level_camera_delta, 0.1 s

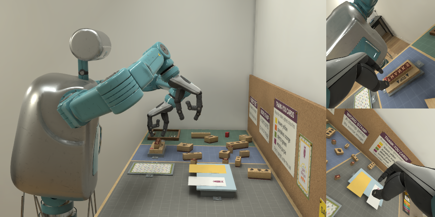R 84 211 1164, 0 100 0, 99 0 -11, 17, tips 15 24 124, 16 69 126, 6 44 74. L -24 337 1458, 0 100 -1, 100 0 -5, 16, tips 15 -25 125, 15 -68 126, 6 -44 65. Base. Camera 1276, 0 16 99, 100 0 0

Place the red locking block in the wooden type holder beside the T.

R500500501500500500501t500500500i500500500m500500500 L524483523503463501502t500501500i500499500m500500505 B500500500
